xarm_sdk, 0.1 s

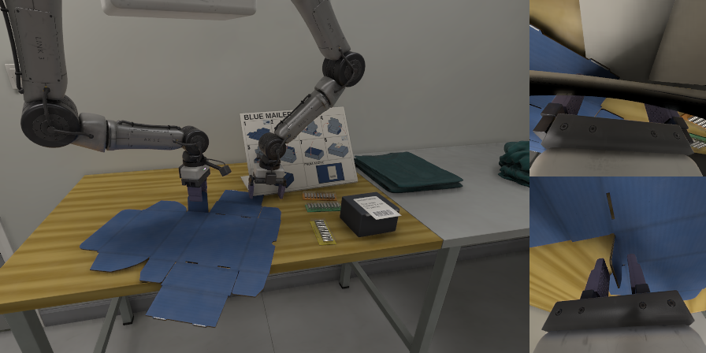R -60 13 69, 0 -1 -100, 74 -67 0, 31. L -37 243 20, -9 -9 -99, 35 93 -11, 94. Base. Camera 739 -236 480, -78 48 -40, 52 85 -1
right.set_servo_cartesian([-59.9, 13.0, 68.6, 179.7, 0.3, 47.9])
right.set_gripper_position(278)
left.set_servo_cartesian([-36.5, 243.2, 20.5, -173.5, -3.0, 159.1])
left.set_gripper_position(850)
base.move(0.0, 0.0, 0.0)

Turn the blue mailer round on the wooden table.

right.set_servo_cartesian([-58.7, 11.3, 41.6, 180.1, -0.2, 47.9])
right.set_gripper_position(124)
left.set_servo_cartesian([-36.6, 243.3, 20.3, -173.5, -3.1, 159.1])
base.move(-0.1, -0.1, 0.0)
